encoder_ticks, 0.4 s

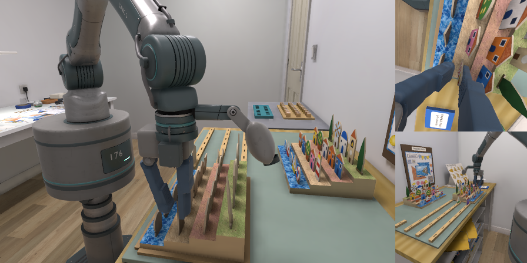R joints 27 49 78 0 52 47, 617 -300 81, 0 0 -100, 96 27 0, 14. Torso joints 170. Base. Camera 822 -616 335, -45 85 -29, 89 46 -3
2356,2611,2938,2048,2640,2585,14,170,0,0,2048

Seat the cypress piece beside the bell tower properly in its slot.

2355,2613,2933,2049,2645,2587,17,170,0,0,2048
